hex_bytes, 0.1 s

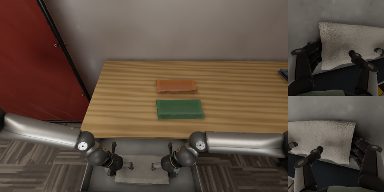R 89 755 154, -32 95 -1, 95 32 -1, 70, tips 0 -45 145, 23 42 145, 0 43 146, -23 43 145. L -108 756 158, 33 94 0, 94 -33 0, 68, tips 0 45 145, 23 -42 147, 0 -41 146, -23 -41 146. Base. Head 0 49. Camera 1443, 0 75 66, 100 0 0

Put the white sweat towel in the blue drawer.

8018167F28008008007208008008008008008008008008008008108027FD7EC7F38008008006628008008008008008008007F48008007F37FD800800800800800
